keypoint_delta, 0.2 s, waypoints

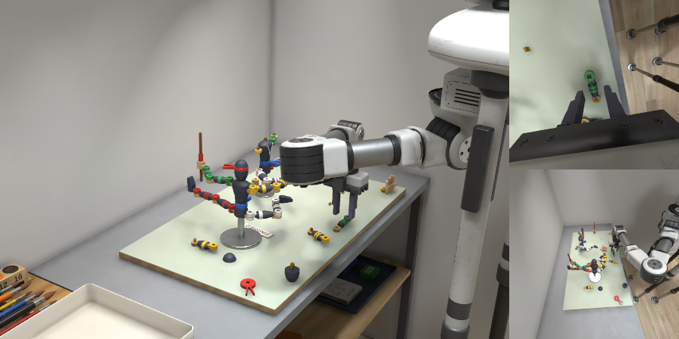R 249 801 1630, 1 100 0, 80 -1 -60, 36. Base. Camera 866, 0 38 92, 100 -1 0

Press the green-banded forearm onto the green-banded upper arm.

R499504500500501500500501500 B500500500
